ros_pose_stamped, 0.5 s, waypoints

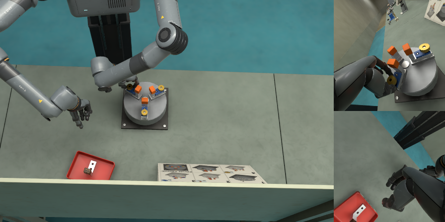R 508 -150 207, 52 8 -85, -83 27 -48, 33, tips 16 22 123, 26 72 125, 6 72 124, -13 41 66. L 338 59 149, 0 0 -100, 17 -99 0, 11, tips 16 -29 123, 25 -67 125, 6 -45 63, -14 -43 56. Camera 1108 42 1641, -38 10 -92, 15 99 5
right_pose: {position: {x: 0.5082, y: -0.1502, z: 0.2070}, orientation: {x: -0.589, y: 0.761, z: -0.130, w: 0.239}}
right_gripper: {position: 0.0332}
right_thumb: {thumb_x: 0.0162, thumb_y: 0.0220, thumb_z: 0.1233}
right_index: {index_x: 0.0258, index_y: 0.0716, index_z: 0.1245}
right_middle: {middle_x: 0.0056, middle_y: 0.0718, middle_z: 0.1245}
right_ring: {ring_x: -0.0131, ring_y: 0.0406, ring_z: 0.0662}
left_pose: {position: {x: 0.3378, y: 0.0593, z: 0.1488}, orientation: {x: -0.996, y: -0.085, z: -0.001, w: 0.002}}
left_gripper: {position: 0.0107}
left_thumb: {thumb_x: 0.0161, thumb_y: -0.0287, thumb_z: 0.1234}
left_index: {index_x: 0.0253, index_y: -0.0667, index_z: 0.1248}
left_middle: {middle_x: 0.0056, middle_y: -0.0450, middle_z: 0.0634}
left_ring: {ring_x: -0.0135, ring_y: -0.0427, ring_z: 0.0563}

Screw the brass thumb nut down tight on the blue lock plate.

right_pose: {position: {x: 0.5084, y: -0.1503, z: 0.2069}, orientation: {x: -0.589, y: 0.761, z: -0.130, w: 0.239}}
right_gripper: {position: 0.0330}
right_thumb: {thumb_x: 0.0163, thumb_y: 0.0221, thumb_z: 0.1233}
right_index: {index_x: 0.0253, index_y: 0.0717, index_z: 0.1245}
right_ring: {ring_x: -0.0133, ring_y: 0.0406, ring_z: 0.0663}
left_pose: {position: {x: 0.3390, y: 0.0577, z: 0.1487}, orientation: {x: -0.944, y: -0.330, z: -0.002, w: 0.002}}
left_gripper: {position: 0.0148}
left_thumb: {thumb_x: 0.0157, thumb_y: -0.0257, thumb_z: 0.1234}
left_index: {index_x: 0.0254, index_y: -0.0696, index_z: 0.1250}
left_middle: {middle_x: 0.0056, middle_y: -0.0448, middle_z: 0.0638}
left_ring: {ring_x: -0.0133, ring_y: -0.0419, ring_z: 0.0570}
